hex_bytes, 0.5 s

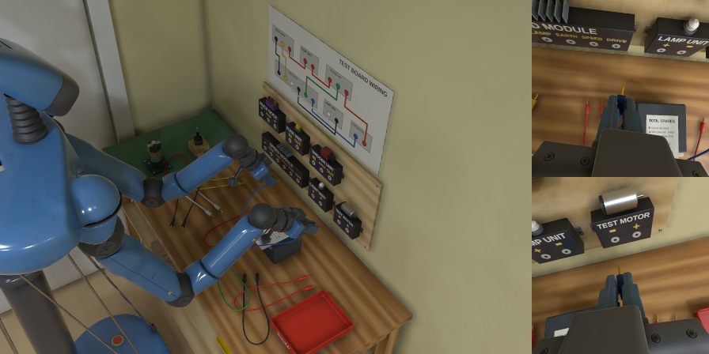R 147 1274 1150, 69 62 38, 48 0 -88, 10. L 21 1243 1327, 47 85 23, 44 0 -90, 10. Base. Camera 1437, 0 68 73, 100 0 0

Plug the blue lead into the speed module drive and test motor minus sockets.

8DE80EA7E8858227A0FFF929750B7C8A576E6FCFFF800800800
